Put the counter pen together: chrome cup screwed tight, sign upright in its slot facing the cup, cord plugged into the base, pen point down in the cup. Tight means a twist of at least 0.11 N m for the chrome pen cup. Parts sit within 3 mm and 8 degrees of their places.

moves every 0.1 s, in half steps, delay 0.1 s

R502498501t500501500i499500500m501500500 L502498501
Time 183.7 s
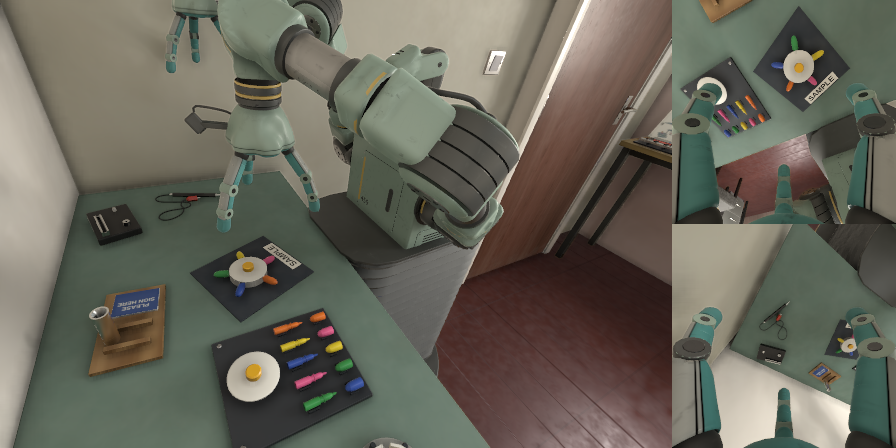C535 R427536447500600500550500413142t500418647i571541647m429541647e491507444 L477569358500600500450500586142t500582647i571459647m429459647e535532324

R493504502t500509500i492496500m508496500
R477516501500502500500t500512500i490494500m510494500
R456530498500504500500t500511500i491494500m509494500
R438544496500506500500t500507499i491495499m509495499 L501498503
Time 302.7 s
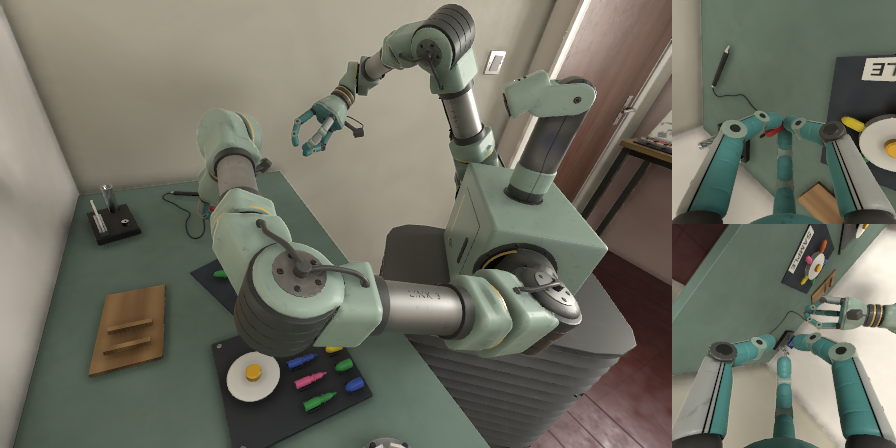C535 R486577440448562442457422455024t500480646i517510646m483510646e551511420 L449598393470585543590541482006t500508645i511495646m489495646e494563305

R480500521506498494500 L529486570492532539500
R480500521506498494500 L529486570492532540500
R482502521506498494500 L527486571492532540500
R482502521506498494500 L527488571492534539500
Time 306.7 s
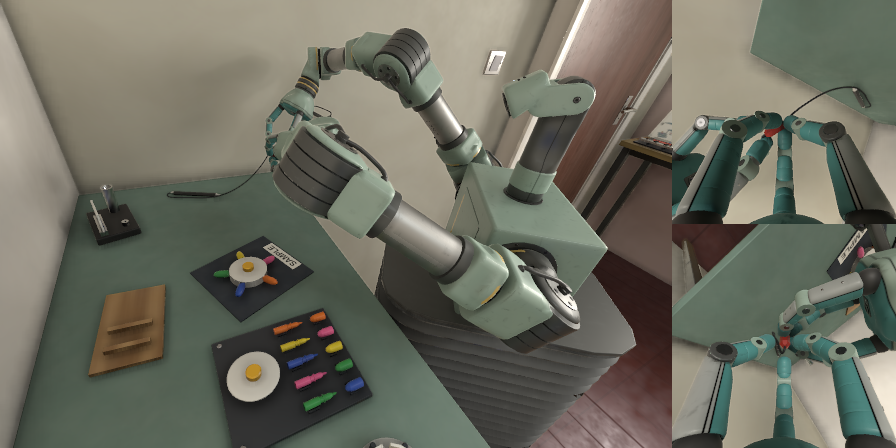C535 R469583453462580453454439435024t500480646i517510646m483510646e537522428 L466589447446550568478569431006t500508645i511495646m489495646e500544338

R494516487
hold
R498506494
hold
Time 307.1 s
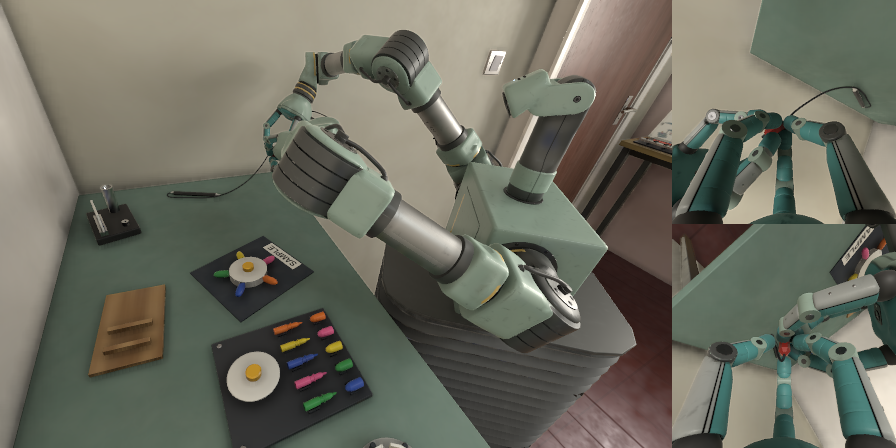C535 R467585452462580453455439434024t500480646i517510646m483510646e536523427 L466589447446550568478569431006t500508645i511495646m489495646e500544338

hold
hold
Rt500505500i496498500m503498500
hold
Rt500505500i496498500m503498500
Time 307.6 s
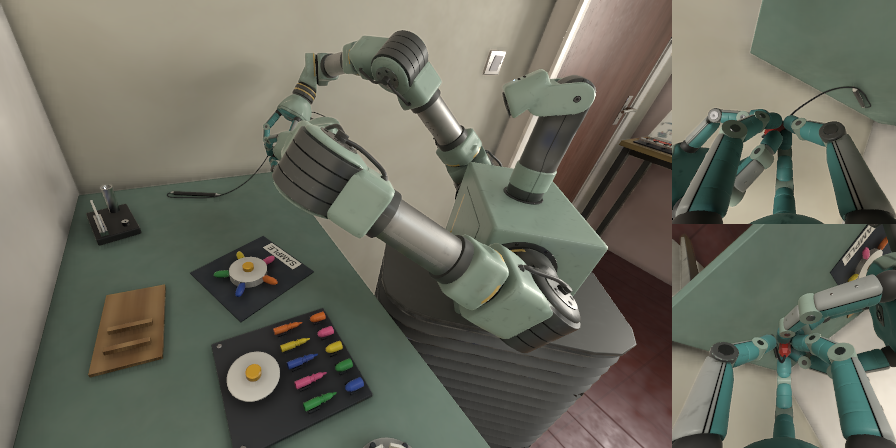C535 R467586452462580453455440434018t500483647i515509646m485509646e536523427 L467589447446550568478569431006t500508645i511495646m489495646e500544338

Rt500505500i496498500m504498500
Rt500505500i496498500m503498500
Rt500505500i496497500m504498500
Rt500503500i496497500m504497500
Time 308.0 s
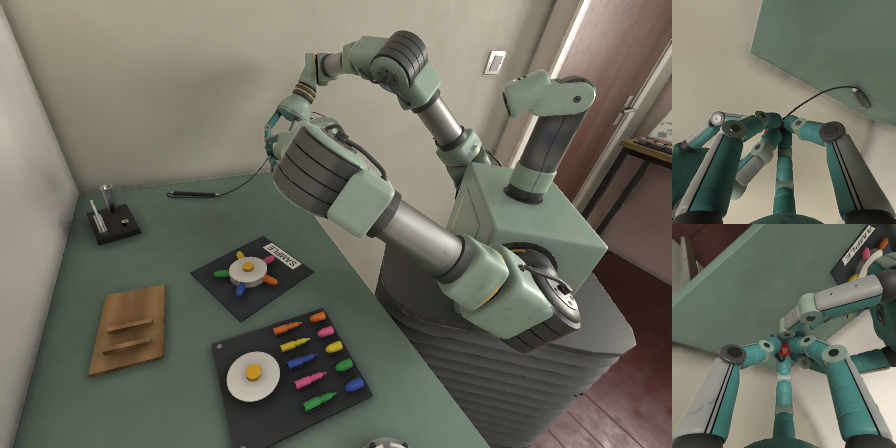C535 R467586452462580453455440434010t500489647i511507647m488507647e536523427 L467589447446550568478569431006t500508645i511495646m489495646e500544338

Rt500505498i494496497m506497497 Li493502498
Rt500514493i484490490m516491490
Rt500521488i475485482m525486482 Li493502497
Rt500522486i473484479m527484479
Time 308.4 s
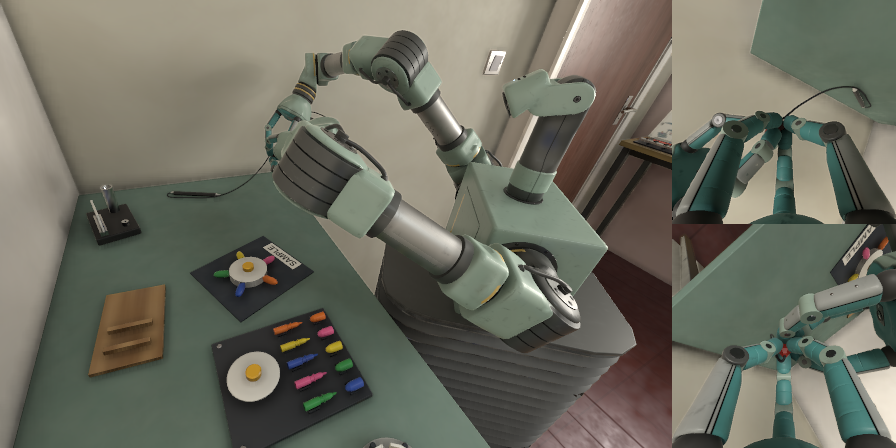C535 R467586452462580453455440434006t500491647i510506647m489506647e536523427 L467589447446550568478569431005t500508645i511495646m490496646e500544338

Rm527485480
Ri474484480
hold
Rt500516491i480488486m520488487
Rt500515491i481488487m519489487
Lt500498499i495502498m504501498
Lt500499499i498501499m501500499
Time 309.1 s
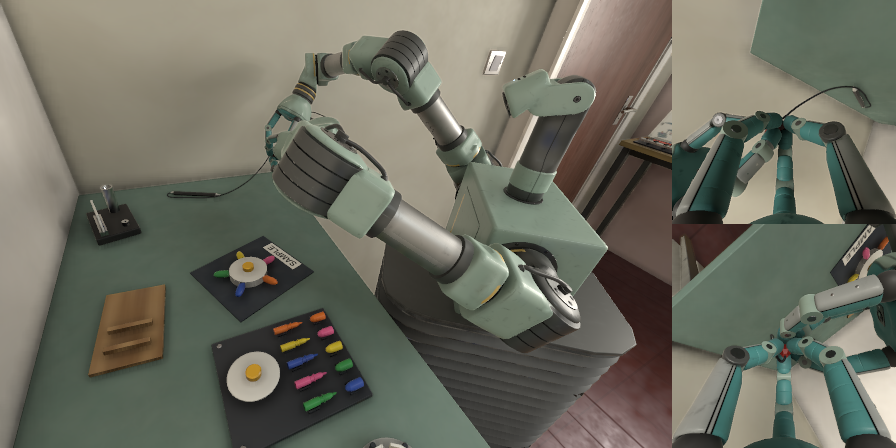C535 R467586452462580453455440434006t500491646i509507647m489506646e536523427 L467589447446550568478569431005t500508645i511495646m489496646e500544338

Lt500501500i501500500m499500500
Lt500502500i502499500m498499500
Lt500504500i503498500m497498500
Lt500505500i504497500m496498500
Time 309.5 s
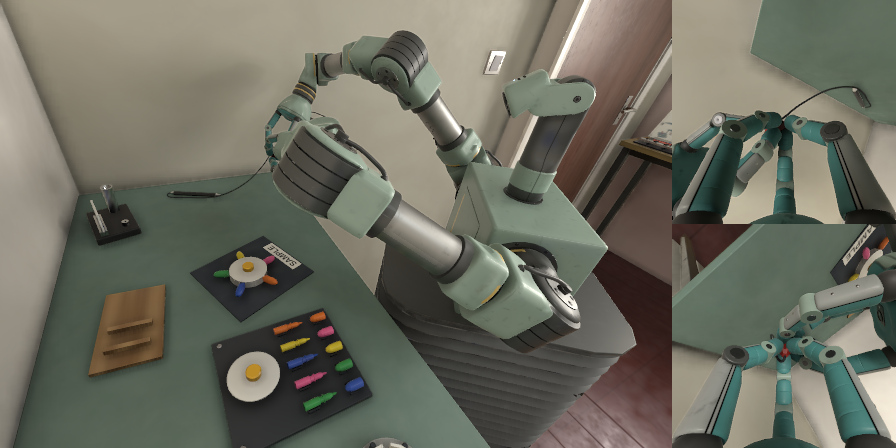C535 R467586452462580453455440434006t500490646i510506647m489506646e536523427 L467589447446550568478569431011t500511645i513494646m487494646e500544338

Lt500506501i505496501m497497501
Lt500505501i505495501
hold
Li505495501m500499500
Rt500517491i480488486m521488487 Lt500501500i505495502
